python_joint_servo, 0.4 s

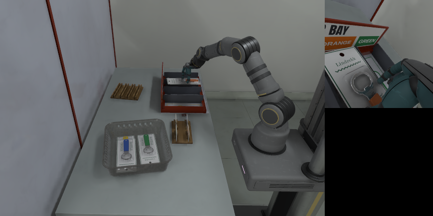R joints 46 37 -20 84 30 25 -10, 369 -488 78, 14 6 -99, 37 -93 0, 35, tips 14 7 105, 12 70 105, 5 38 53. Torso joints 533. Base. Camera 485 791 731, 1 -83 -55, -100 -1 0
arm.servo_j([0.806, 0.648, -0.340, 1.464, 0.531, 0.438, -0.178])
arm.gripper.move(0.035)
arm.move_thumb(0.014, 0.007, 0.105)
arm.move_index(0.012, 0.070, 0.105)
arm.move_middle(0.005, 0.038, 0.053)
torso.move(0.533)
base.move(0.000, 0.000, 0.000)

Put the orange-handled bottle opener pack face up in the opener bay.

arm.servo_j([0.668, 0.762, -0.475, 1.431, 0.464, 0.403, 0.026])
arm.gripper.move(0.020)
arm.move_thumb(0.013, 0.020, 0.104)
arm.move_index(0.013, 0.057, 0.104)
arm.move_middle(0.005, 0.038, 0.052)
